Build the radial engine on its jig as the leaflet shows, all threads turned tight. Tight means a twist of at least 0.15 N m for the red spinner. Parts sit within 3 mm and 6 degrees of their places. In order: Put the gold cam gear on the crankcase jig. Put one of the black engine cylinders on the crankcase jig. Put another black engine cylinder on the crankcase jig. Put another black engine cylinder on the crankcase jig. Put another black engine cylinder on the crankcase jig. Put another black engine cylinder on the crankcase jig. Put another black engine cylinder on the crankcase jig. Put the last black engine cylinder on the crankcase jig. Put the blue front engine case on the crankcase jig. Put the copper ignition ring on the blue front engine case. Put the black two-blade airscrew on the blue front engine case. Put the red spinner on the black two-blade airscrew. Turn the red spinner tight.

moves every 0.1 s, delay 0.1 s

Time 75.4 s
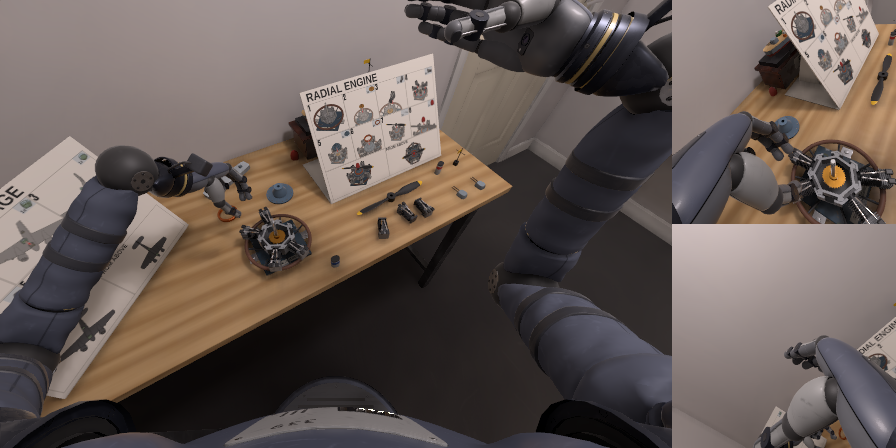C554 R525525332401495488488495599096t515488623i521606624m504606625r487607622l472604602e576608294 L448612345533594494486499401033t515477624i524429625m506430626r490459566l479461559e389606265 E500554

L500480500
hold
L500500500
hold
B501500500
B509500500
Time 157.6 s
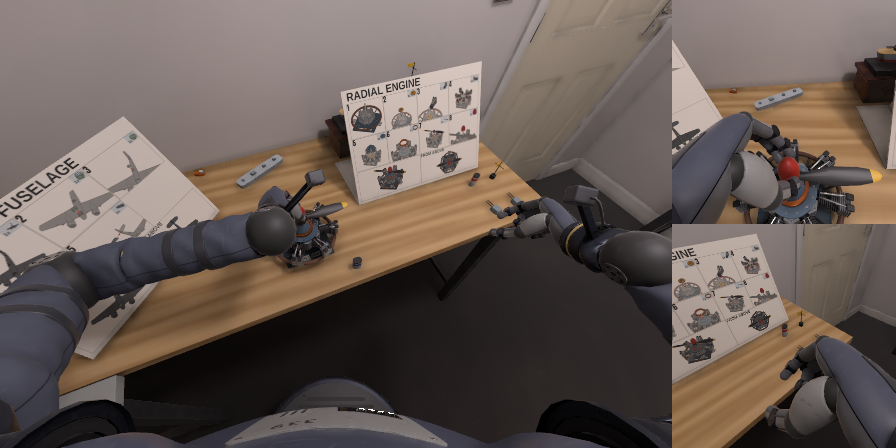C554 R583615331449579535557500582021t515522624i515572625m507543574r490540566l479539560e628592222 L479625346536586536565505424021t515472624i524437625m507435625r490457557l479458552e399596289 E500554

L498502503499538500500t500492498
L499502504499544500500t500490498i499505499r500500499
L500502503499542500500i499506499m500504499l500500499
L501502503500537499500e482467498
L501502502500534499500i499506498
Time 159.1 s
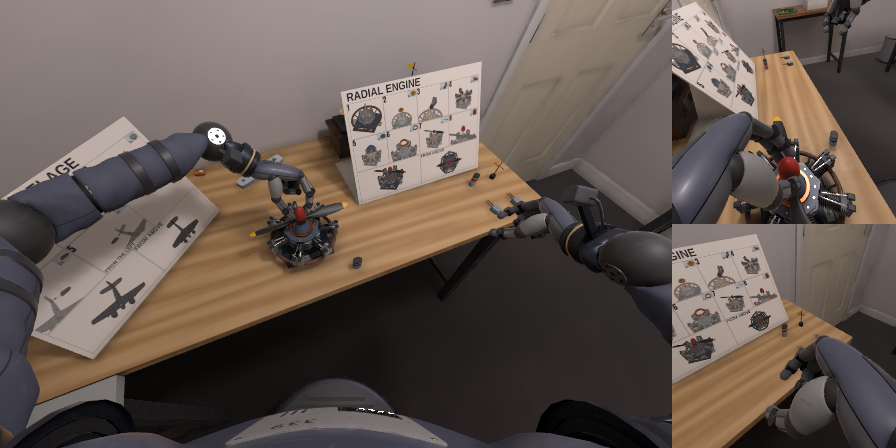C554 R583615331450579535557500582021t515522624i515572625m507543574r490540566l479539560e628592222 L479625347520586454406504468021t516472624i524437625m507436625r490457556l478458551e404577303 E500554

L506501499499551500500e575491536
L505501498499544501500
L504500497500535501500
L502500497500521501500t498490497m500502500r500499499
L501500498499509501500
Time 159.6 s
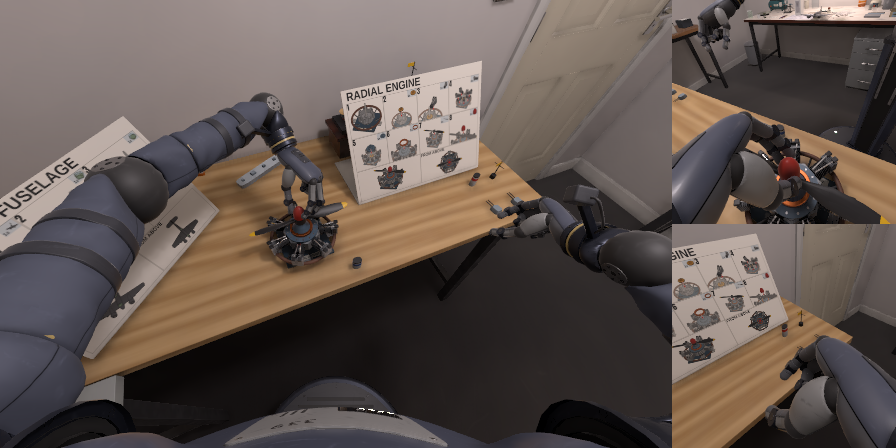C554 R583615331450579535557500582021t515522624i515572625m507543574r490540566l479539560e628592222 L480625346482587453410504543021t516473625i524438625m507437624r490457556l478458551e433573315 E500554

hold
hold
L501501499500499500500t500491498i500503499
L501501499500498500500t500497500i500501500m500501500
L500500499500497500500t500501500i500499500m500499500
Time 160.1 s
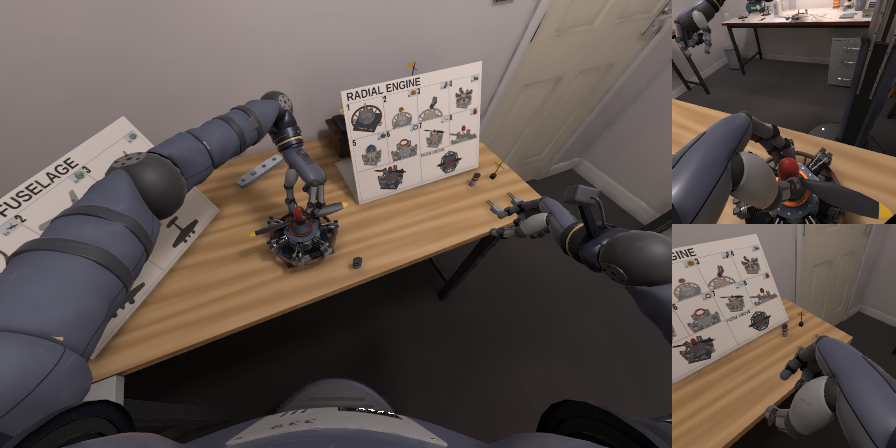C554 R583615331450579535557500582021t515522624i515572625m507543574r490540566l479539560e628592222 L480625346480586453411504545021t515473624i524438625m507436625r490457556l478458551e434573315 E500554

L500499499500494500500t500502500i500498500m500498500
L499499499503485499500t500503500i500496500m500496500
L497498499507475499500t501503500i500495500m500495500
L495498498510465499500t501502500e431501476
L495497498512459500500e429497469
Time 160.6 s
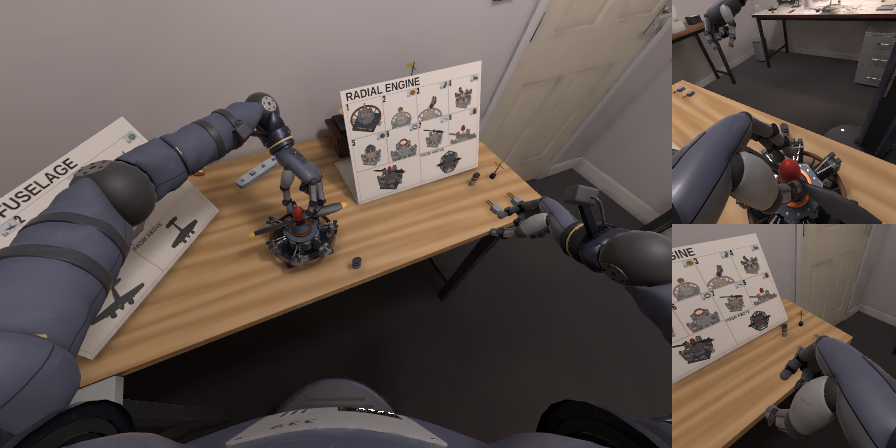C554 R583615331449579535557500582021t515522624i515572625m507543574r490540566l479539560e628592221 L480625346497591458401502511031t515478624i524433625m507431625r490457556l478458551e413574308 E500554

L496497497512459501500t500500499i500497500m500498500r500502503l500502504e439496467
L499498497512461503500t500499500r500501503l500501503e452488471
L500498497511462504500r500502506l501502506e463479477
L500498497509466504500r500501503l500500503
L500499497507470504500l500500503e487480493
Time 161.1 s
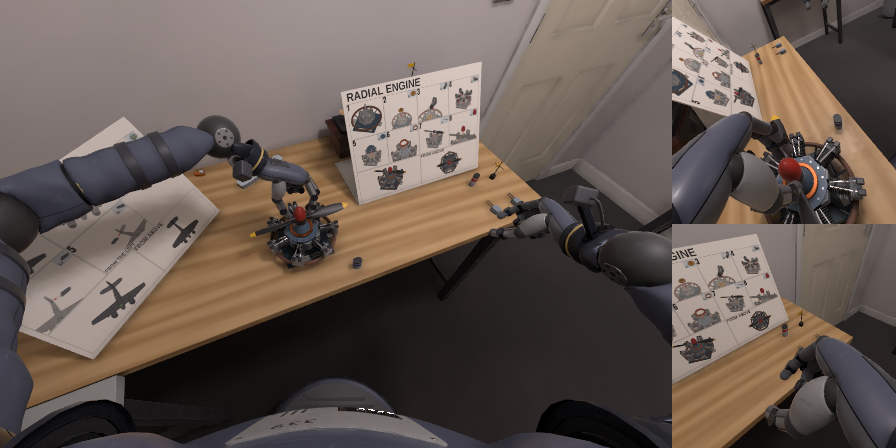C554 R583615331449579535557500582021t515522624i515572625m507543574r490540566l479539560e628592222 L479625346512597481415500447033t515477624i524430625m507429625r490459561l479460556e389567295 E500554

L501500498506472505500r500502503l500500502
L501500499505471506500
L501500499504467508500r500501503
L502499500504463510500r500500502l500500501
L502499501503458509500
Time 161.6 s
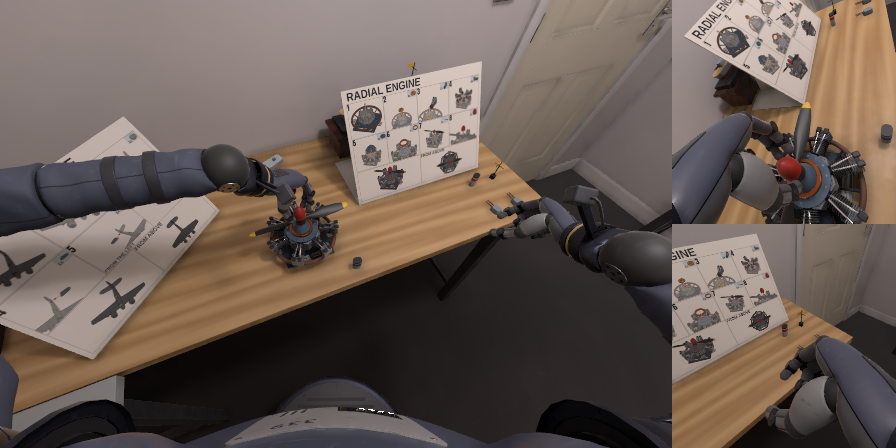C554 R583615331449579535557500582021t515522624i515572625m507543574r490540566l479539560e628592222 L479624345507600496457499410033t515477624i524430625m507429625r490461564l478460558e392566298 E500554

L501501501502453506500r500499501e536512524
L500501501501455503500l501501501
L500502500500463502500t500499500
L499502500499475502500t500490500i500509500m500509500e523507511
L499501500499487501500t500494499i499502500m500502500
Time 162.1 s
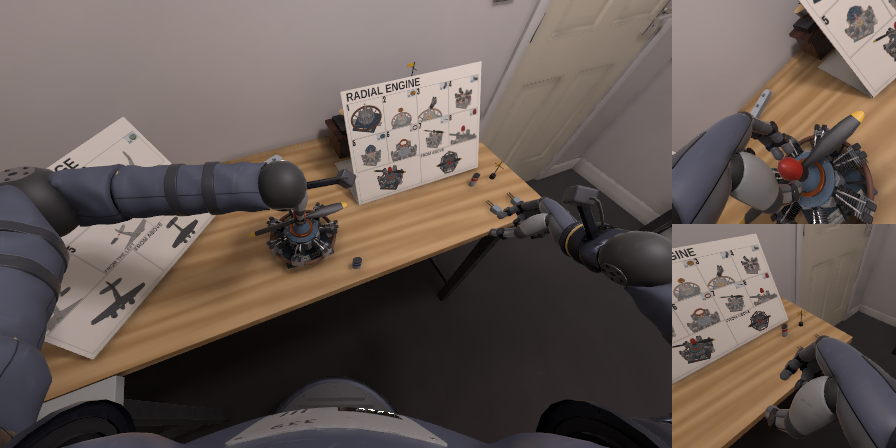C554 R583615331450579535557500582021t515522624i515572625m507543574r490540566l479539560e628592222 L480625346501600501531500405032t515477624i524430625m507429625r490460566l479461560e408572307 E500554

Lt501481495i499509498m499509497r500500498l500500498
L500500500500501500500t500497499i500502499m500502499r499500500l500499500
L500500500500510501500t502483495i499510498m499510497r500500499l500500499
L500500500500522501500t504469488i498517495m499517494r500500497l500500498
L500500500500535500500t505461481i497520492m499520491l501500497e470489486
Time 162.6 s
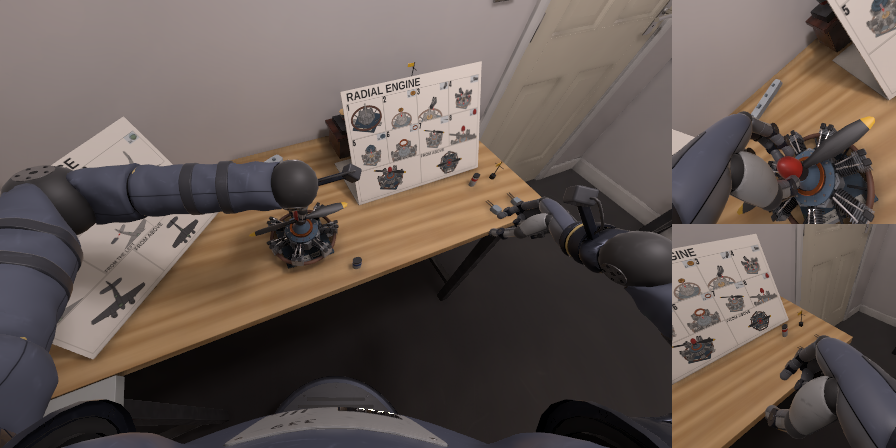C554 R583615331449579535557500582021t515522624i515572625m507543574r490540566l479539560e628592222 L480625346499600500527500404021t515471624i524436625m506435625r490460565l479461559e405571306 E500554

L500500500499547499500
L500500500499551500500t505461481i497520493r500500497l501499498e466484480
L500500500500548500500l500500498e475480485
L500500500500544499500r500500497l500500498e483478490
L501500500500538499500t504462481r500499497l500500498
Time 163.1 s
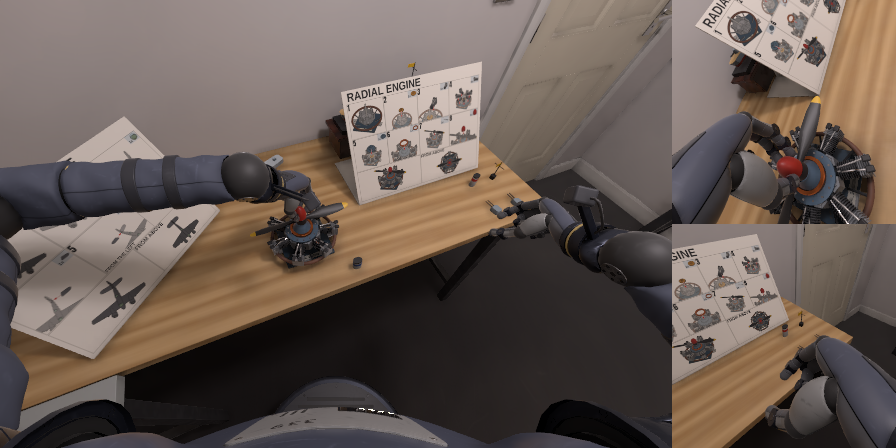C554 R583615331450579535557500582021t515522624i515572625m507543574r490540566l479539560e628592222 L480625346499600500445499416018t515469624i525437625m506436625r490460560l479460555e391561298 E500554

L501500500500533499500t504463483i496518493m500518492l500499498e498476501
L500500500500530499500t504465484m500517493l500499498e505475506
L501500501500530500500t505467485i496516494m500516493r499499498l500499498
L501500500500531500500t504468486i496515494m499515493
L501500500500532500500t504469487i496514495m499514494r500499499l500499499
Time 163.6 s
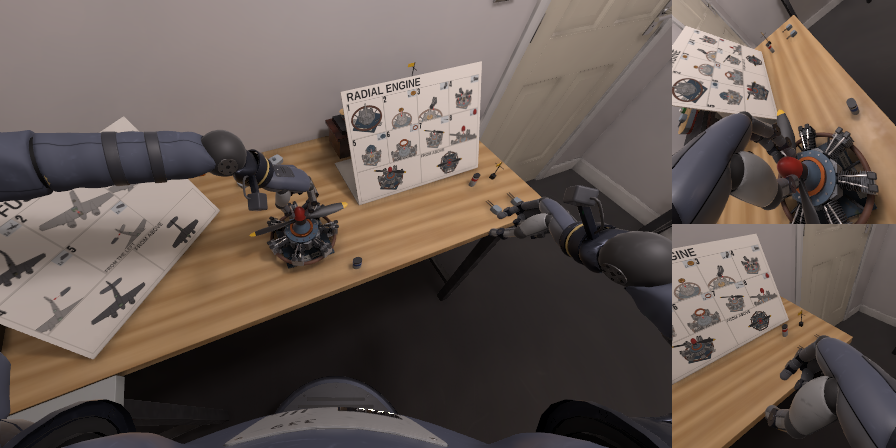C554 R583615331449579535557500582021t515522624i515572625m507543574r490540566l479539560e628592222 L479625346500600500405500469019t515470624i524437625m506436625r490459557l478459552e392554299 E500554

L501500500500533500500t504470488r500498499
L501500500500539500500t504469487
L501500500500547500500e528513518
L501500500500552500500t503468487i498516494
L501500500499555500500t503467486i498517494m500515494
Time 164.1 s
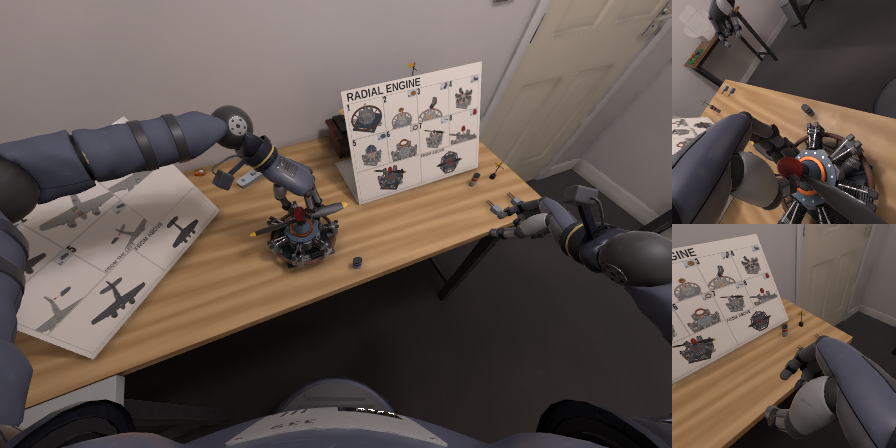C554 R583614331450579535557500582021t515522624i515572625m507543574r490540566l479539560e629592222 L479625346500600501407499536019t516470624i523436625m505436625r490457556l478458551e404562307 E500554

L502500499499557501500e552502523
L502500499500557501500
L501500499500551501500
L501500498499542501500e536497509
L501500498499527501500t501468487m500514494
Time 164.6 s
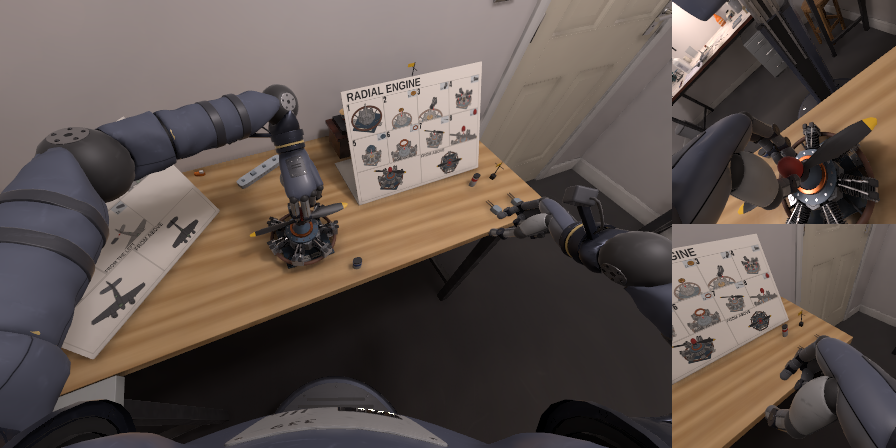C554 R583615331450579535557500582021t515522624i515572625m507543574r490540566l479539560e628592221 L479625346501600500486500599019t516470624i524436625m505437625r490457556l478458551e427562316 E500554

L501500498500512501500
hold
Lt501469487i497516494m500513494
Lt501471489i497514495m500512495
L501500499499499501500t500485496i499507498m500506498
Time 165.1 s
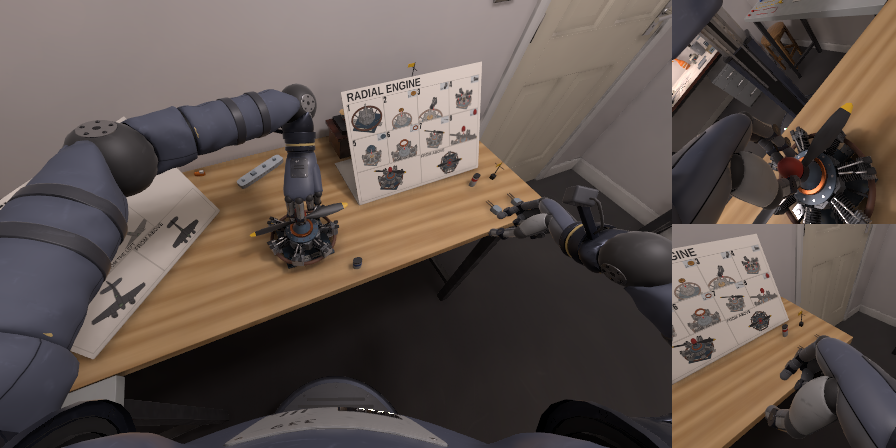C554 R583615331450579535557500582021t515522624i515572625m507543574r490540566l479539560e628592221 L480625346501600501496499600019t516471624i524437625m506437625r490457556l478458551e430562316 E500554

L501500499500498501500t500501500i501500500m499500500
L501500499500497501500t500502500i500499500m500499500
L500499499500497501500t500503500i500497500m500497500
L500499499500489500500t500503500i499496500m500496500
L500498499500477500500t500506500i500493500m500494500r500502502l500501502e481500496
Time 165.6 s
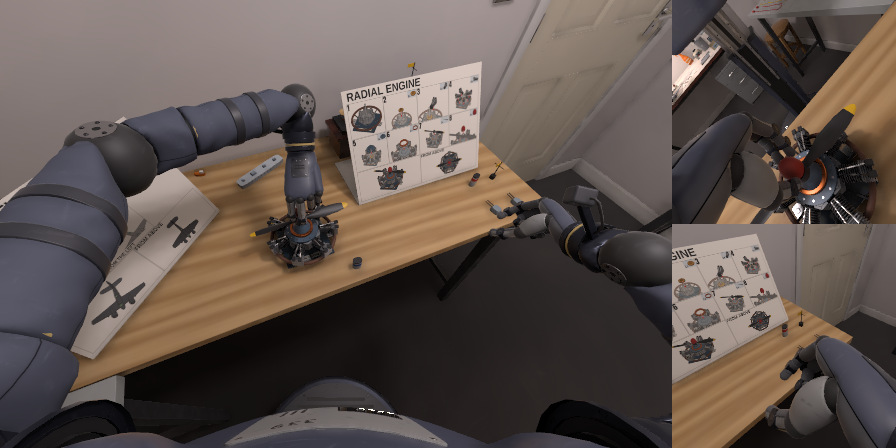C554 R583615331449579535557500582021t515522624i515572625m507543574r490540566l479539560e628592221 L480625346500600501490499600025t516474625i525434625m506434625r490457556l478458551e428562316 E500554

L499499499500464500500t499504500i499496500m500496500r500501504l501502503
L498499500500453500500t499502500r500502507l501502505e458501487
L498500500500448500500l500501503
L499499500500446499500t500499500r500500504
L500500499500446499500r500500502l500500502e454496476
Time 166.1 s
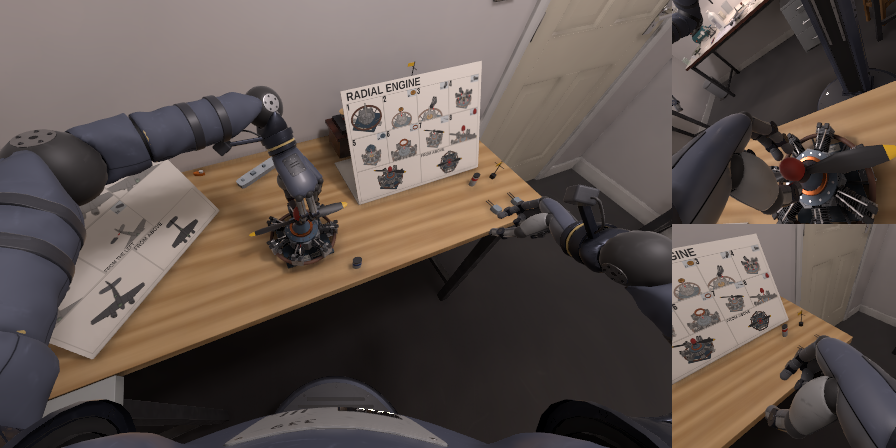C554 R583614331449579535557500582021t515522624i515572625m507543574r490540566l479539560e628591222 L480624346499600501422499563034t515478625i524429625m506430625r490459562l478461556e407562308 E500554

L499499499500446499500r500500502
L500499499500452499500r500500502e470480482
L500500499500461499500r500500502l500500502
L500500500501466500500r500501501
L500500500501469500500r500501501e495477496
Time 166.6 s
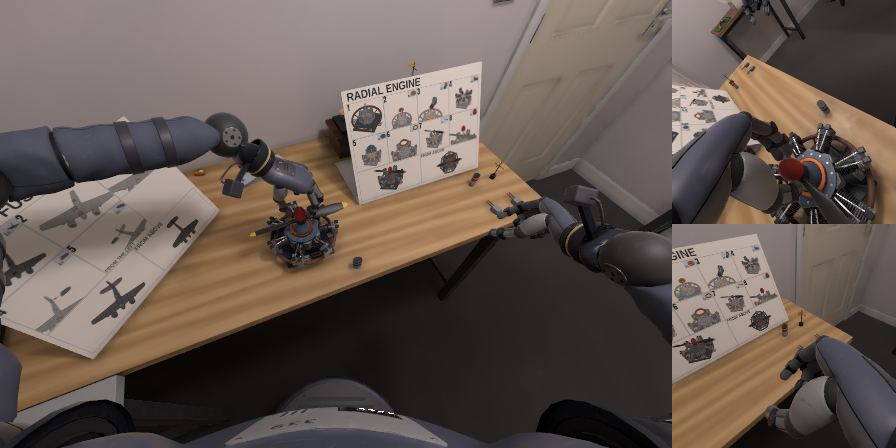C554 R583615331449579535557500582021t515522624i515572625m507543574r490540566l479539560e628592222 L479624346499600500402499480033t515477624i524429625m506430625r490459565l478461558e393553300 E500554

L500499500500471500500l501500501e501474500
L500499499500472500500
L501500499500472499500
L500501499500470500500
L500500501500465500500
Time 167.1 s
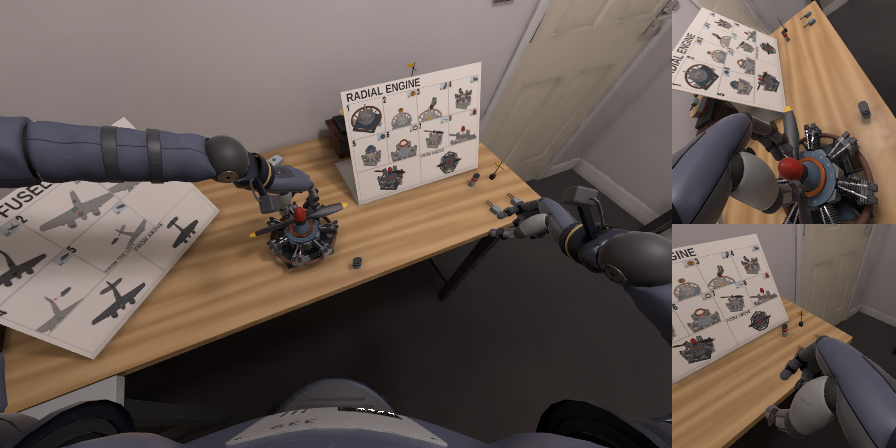C554 R583615331449579535557500582021t515522624i515572625m507543574r490540566l479539560e628592222 L479625346499600500431499428033t515477625i524429625m506429625r490460566l479461559e393548300 E500554

L500500501500460500500e509515508
L500500501500454500500
L501499501501449500500e530512520
L501500501501446500500
L500501500500446501500e545512523
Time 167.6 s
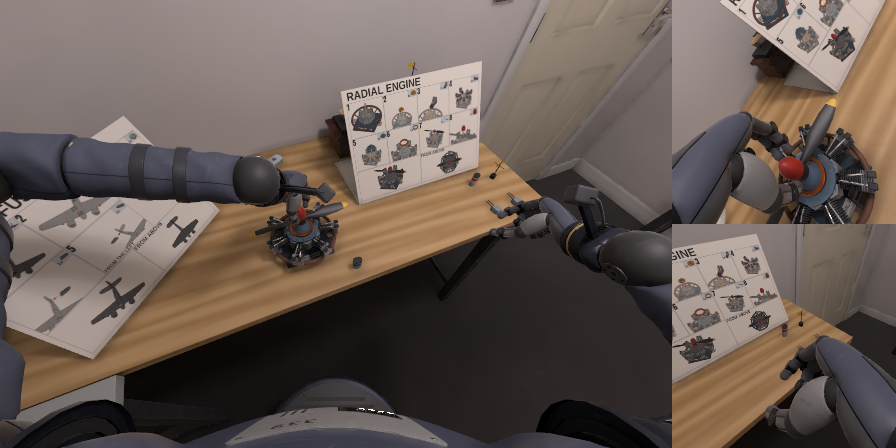C554 R583614331450579535557500582021t515522624i515572625m507543574r490540566l479539560e628591222 L480624346501600500502500400033t515477624i524429625m506429625r490460566l479461559e404556308 E500554

L500502499499452501500
L500502500499461501500t500498500i500502500m501502500
L500502499499475501500t500489500i500510500m501505500
L500501499500488501500t500495500i500510500m500505500
Lt500495500i500505500m500506500
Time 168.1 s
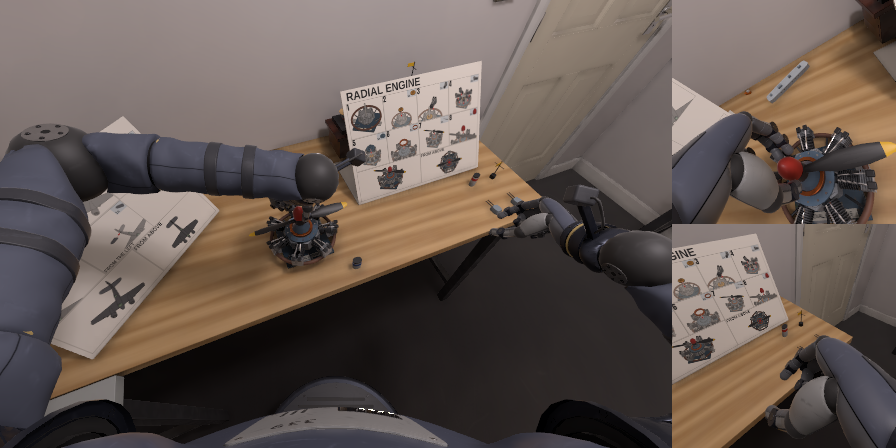C554 R583615331449579535557500582021t515522624i515572625m507543574r490540566l479539560e628591222 L480625346500600501566500425024t515472625i524434626m507432626r490460566l479461559e418561313 E500554

L500500499499502500500t500500499i500500499m500506500
L500500499499512500500t500496499i499504499m500502499e492492498
L500501499500524500500t502480494i498513497m499508496r500500498l500500498
L500501500500538500500t503466486i497520493m499515492r500500497
L500500499500550500500t503468487i497519493l501500497e461486483
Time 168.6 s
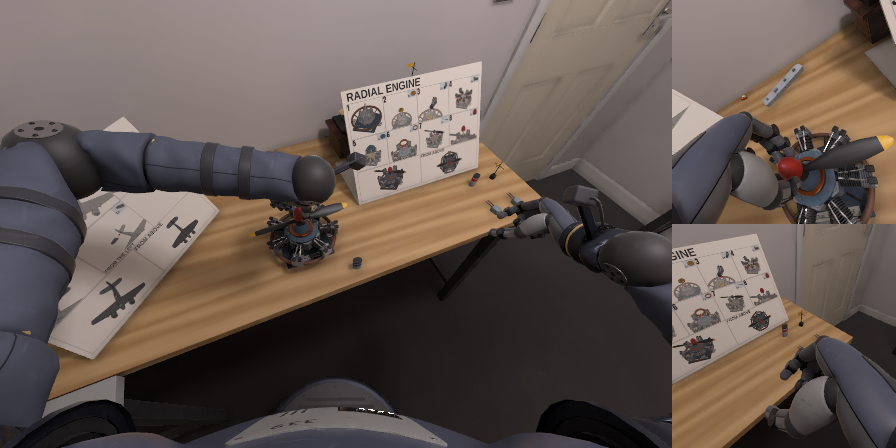C554 R583615331449579535557500582021t515522624i515572625m507543574r490540566l479539560e628592221 L480625346500600500546500411020t515471624i524436626m506436625r490460565l479461559e411558311 E500554

L499500499500555500500t503467485i497519493m500515493r500500497
L499499500500557500500t504463483i496520492m500517492r500500497l501499498e460487476
L500499500500552499500t504462481i496521491m499518491r500500497l500500498
Re500499500 L500500500500543499500t504463483i496520492m499518492r500500497l500500498e484479488
L500500500499538500500t504465484i497519493m499516493r500500497l500500498
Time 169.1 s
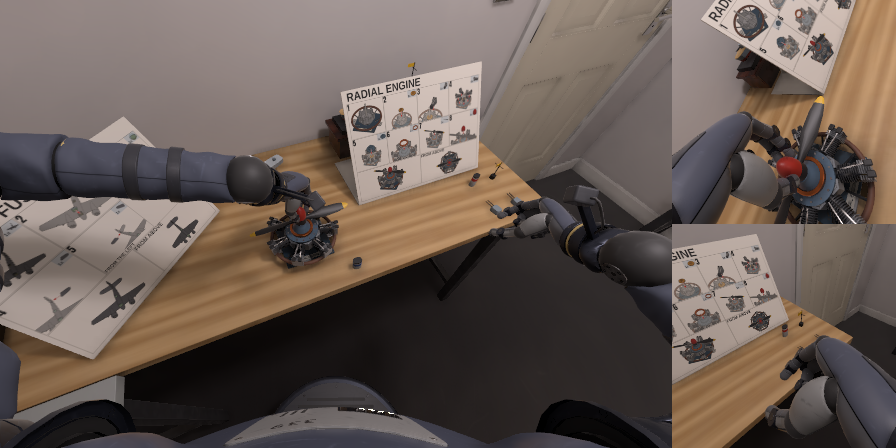C554 R583615331450579535557500582021t515522624i515572625m507543574r490540566l479539560e629592222 L480626346500600500451500413018t515469624i523437625m505436625r490460561l479460555e394549301 E500554

L500499500499534500500t504467486l500499498
L500499500500528499500t504469486i498518493m501515493r500499498l500499498
L500499501500525500500t503470487i498517494m501514494r500499498l500499498
L500499501500524500500t502475490i498514495m501511495e500508501
L501499501500525500500t501481494i497511497m500509497r499499498
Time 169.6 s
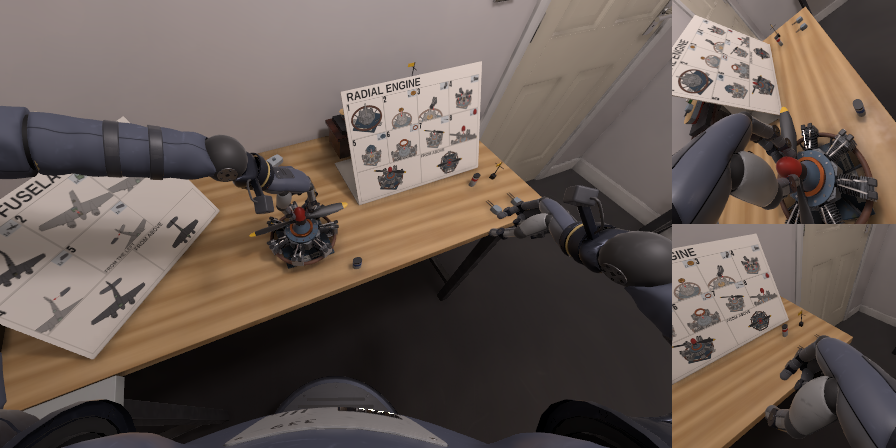C554 R583615331450579535557500582021t515522624i515572625m507543574r490540566l479539560e629591222 L480625346499600500411499454018t515470624i525438625m506436625r491459557l479459552e395544301 E500554

L500499500500529500500t502478492i497511496l500499499
L500499500500533500500t501479493m500508497r499499499
L500499500500535500500t502476492i498512496m500509496r500498499
L501500500500541500500t502472490i497515495m500512495
L501500500500550500500t503468487i497517494m499514494e533515520
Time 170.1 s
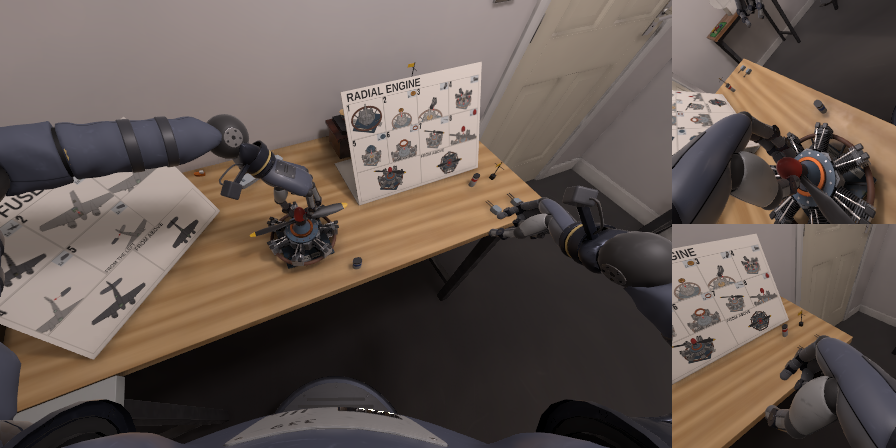C554 R583615331450579535557500582021t515522624i515572625m507543574r490540566l479539560e628591222 L479626346500600500402500520019t515471624i525438625m506436625r490457556l478458551e399558304 E500554

L501500500500556500500t503467486
L501499500500558501500t503468487e551505524
L501499500500559501500t503469487i496516494m500513494
L501499499500559501500e555498518
L502499499500552501500t502471488i497515494m500512495
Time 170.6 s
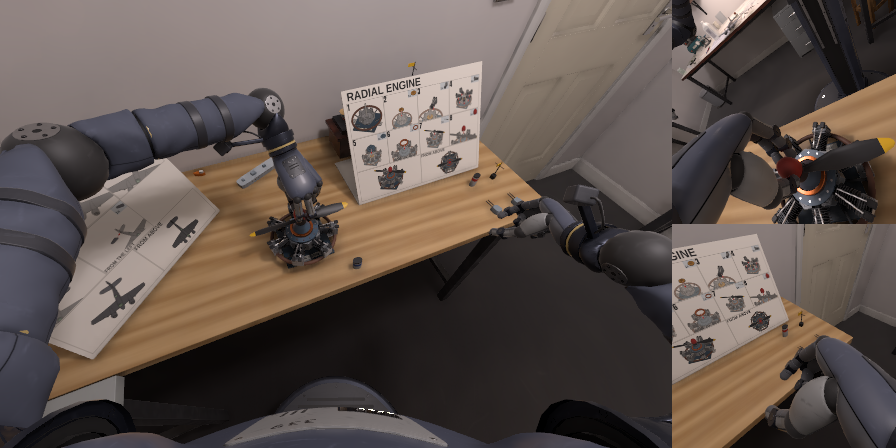C554 R583615331450579535557500582021t515522624i515572625m507543574r490540566l479539560e628591221 L479626346501600500461500592018t516470624i524438626m505437625r490457556l478458551e424560315 E500554

L502499499500543502500
L501499499500528502500t500472488m500511495
L501499499500512501500
hold
Lt500471488i496516494
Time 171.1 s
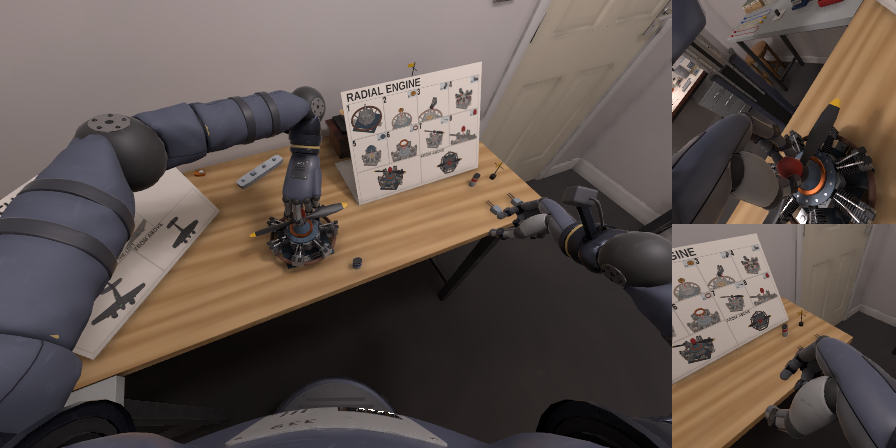C554 R583615331450579535557500582021t515522624i515572625m507543574r490540566l479539560e628591221 L479626346501600499513500599018t516470624i525438625m505437625r490457555l478458551e434560317 E500554

Lt500470488
L501499499501500501500t500485496i498508498m500506498
L501499499501498501500t501500500i501500500m501500500
L501498499501497501500t500502500i501499500m500498500
L501498499500496501500t500502500i500497500m500497500e499496500
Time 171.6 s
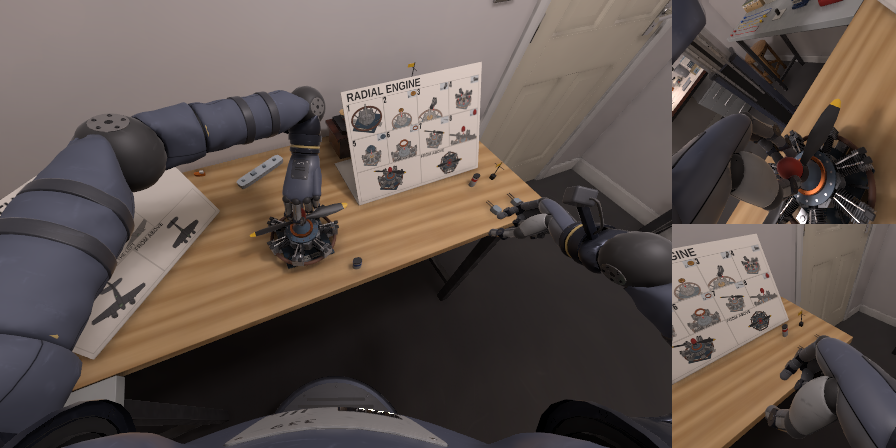C554 R583615331450579535557500582021t515522624i515572625m507543574r490540566l479539560e628591222 L480626346501600500511500599022t517473624i526437626m506436625r490457556l478458551e433560317 E500554

L501498499500488501500t500503500i500496500m499496500e492497498
L500498500501476501500t499504499i500493499m500495500r500502502l500501502
L498499500500463500500t499504499i499494499r500501503l500501503e471501494
L498500500500452500500t499502500m501497500r500502507l501502506
L498500500500445500500i499499500l500501504
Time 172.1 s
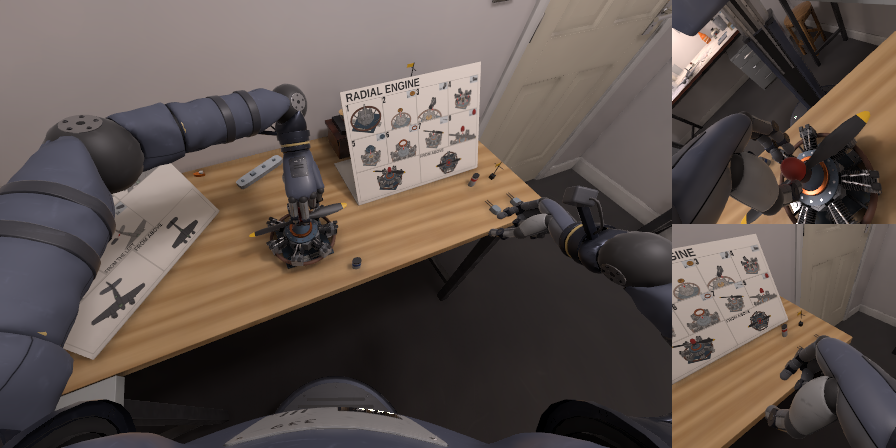C554 R583615331449579535557500582021t515522624i515572625m507543574r490540566l479539560e628592221 L480625346499600500458499591033t516478624i525429625m506430625r490459559l478459554e422560315 E500554

L499500499500443499500i499500501e448499481
L499499499501443499500r500500502l500500502
L499499500501443500500r500500502e454490476
L500500499500450499500r500500502
L500499499500459499500r500500502l500500501e476482485
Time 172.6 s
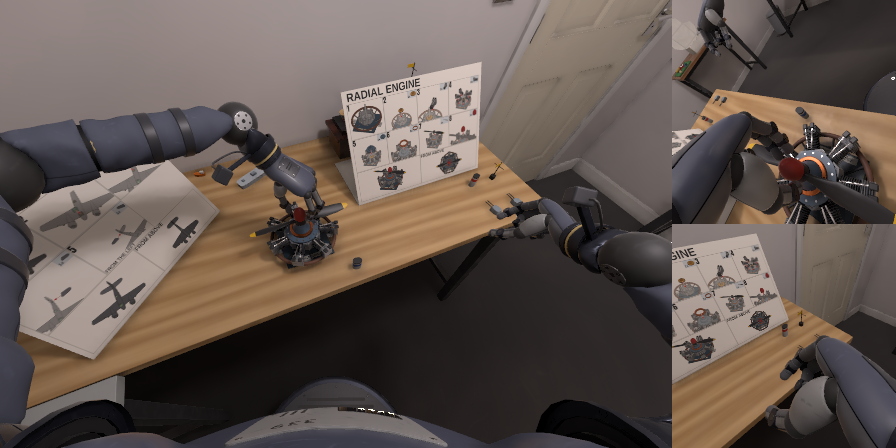C554 R583615331449579535557500582021t515522624i515572625m507543574r490540566l479539560e628591222 L480625346499600500401499510034t516478624i524429626m506429625r490460564l478460558e398556303 E500554

L500500500500465499500r500500502e487475491
L500500500501468500500
L500500500501472500500l501500501e502467499
L500500499500475500500
L500499499500476500500l501501501e501489499
